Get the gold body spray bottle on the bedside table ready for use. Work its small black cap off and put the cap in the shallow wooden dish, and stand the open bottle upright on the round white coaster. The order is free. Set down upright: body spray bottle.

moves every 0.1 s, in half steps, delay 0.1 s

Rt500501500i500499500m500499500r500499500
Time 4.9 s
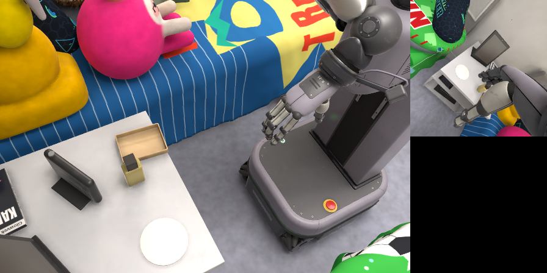C557 R547631340500600500411500455081t513490603i518589604m503590605r489590602e540575421

R482506502t500509501i500491501m500491500r500491500
R455516506499500502500t500511501i500487501m500488500r500488500
R421526511499500504500t500515501i500486501m500488500r500488500
R399534513498500506500t500513500i500488500m500488500r500489500
R388538513497500507500t500512500i500490500m500488500r500488500
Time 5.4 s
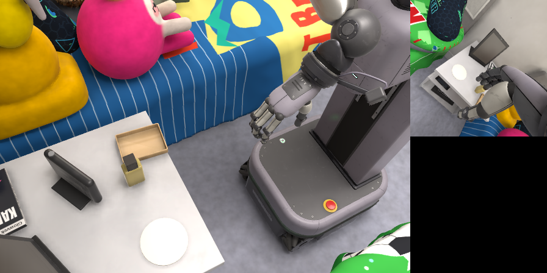C557 R538634341499600499411499455061t513502605i518575606m503577605r490578602e537577423

R385540514495500507500t500505500i500498500m500498500r500493500
R383540515495500507500t501517498i500490499m500494499r500495500
R383538515495500507500t500503500i500498500m500499500
R383540515497500507500t501514498i500491499m500494499
R383538515497500507500t500494500i500502500m500498500
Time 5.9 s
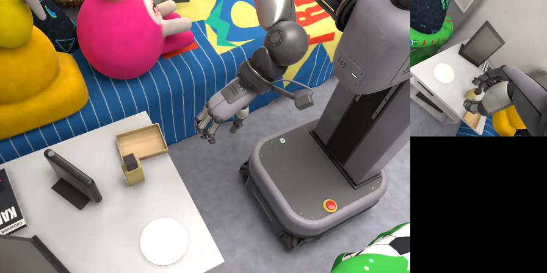C557 R512642345494600497411493455036t513517604i518564605m503568605r490568602e529584431

R383540515497500507500
R385540516497500507500t499492501
R385544514497500507500i500502500
R387546515497500507500
R392550513495500507500
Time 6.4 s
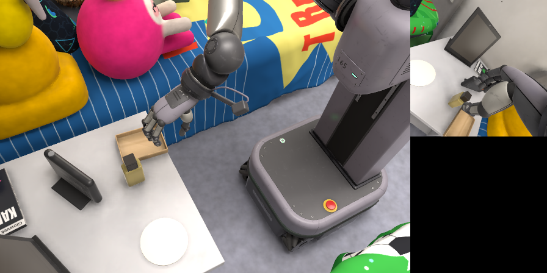C557 R487652348490599495412488455041t513512604i518566605m503566605r490568602e523592435

R399554513495500507500
R412556511497500507500
R430558510498500506500
R453554506
R476550502e488534491
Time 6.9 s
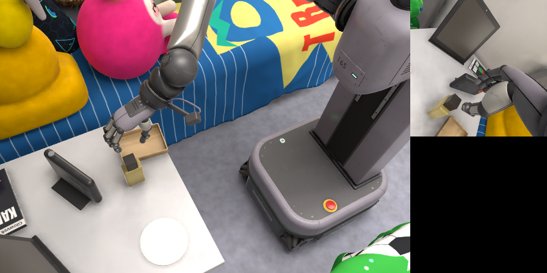C557 R467664351486599493412484455042t513512605i518566605m503566605r490568602e518602434

R492536499499500502500e491526495
R500520500
hold
hold
hold
hold
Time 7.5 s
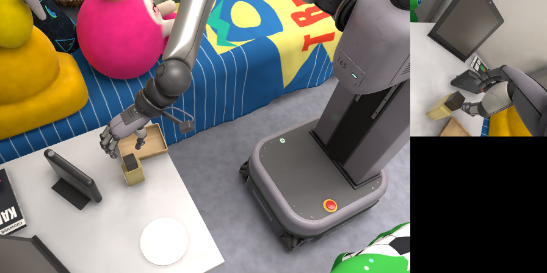C557 R464670351485599492412483455042t513512605i518566605m503566605r490568602e517607433

hold
R503496497
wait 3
R502502501t500501500i500499500r500499500
R504526500m500499500
R504554500t500504500i500496500m500496500r500496500
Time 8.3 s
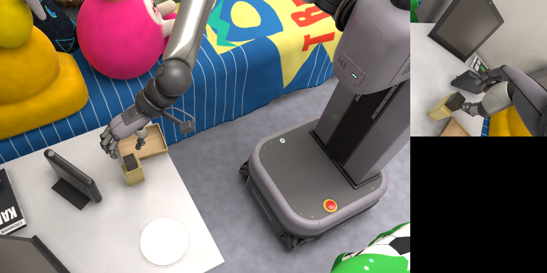C557 R465670351485599492412483455041t513512605i518566605m503566605r490567602e517607433

R503568497t500505499i500498500m500499500r500496500
R501562498t501514497i500493499m500497499r500494500
R501548498t500504500i500495500m500496500r500495500
R501536498t500502501r500496500
R501530498t499494502m500497501
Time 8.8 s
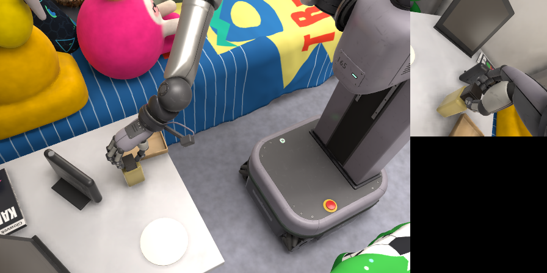C557 R465683351485599492412483455027t513521604i518560605m503562604r490561602e515612430

R500530500t500504499i500498499m500501500r500497500
R500526500t502517495i500492498m500498499
Rt502518495i500491498m500497499
Rt503524492i499486496m500494498
Rt504527489i499483495m500493498
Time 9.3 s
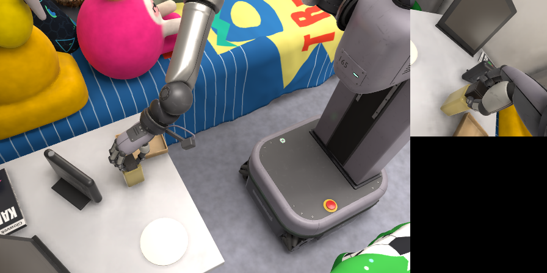C557 R465685351485598492412483455022t512525602i518558605m503560604r490557602e515614429

Rt504528488i499481494m500492497r500499500
R496520500499502502500r500498500
R497520501496502509500m500492498
R497520501494502517500
R499520502490500522500
R499520502488500525500
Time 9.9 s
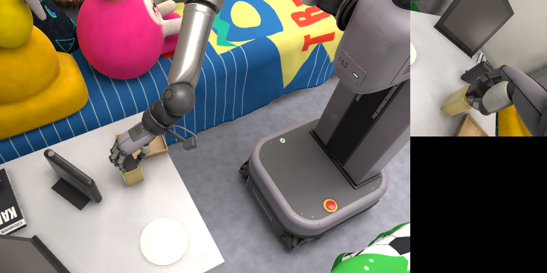C557 R465685351480598490413478456020t512527602i517559605m503560605r490555602e515615430

R499520502487500527500
R499518502488500525500
R500510500491500518500
R498500499e498510510
R494482498504500495500e501488503
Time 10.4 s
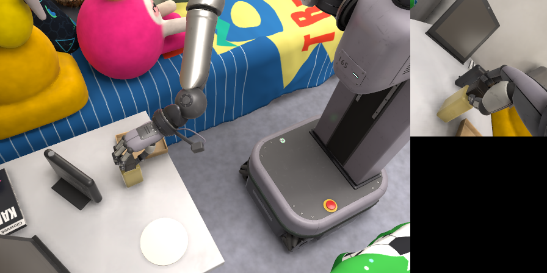C557 R465685351464591481419459458020t512529601i517561606m503562606r490555602e514618434

R493466497511502483500e506466496
R493448497514502475500
R497442497514500475500
R501456498509500482500
R501476498
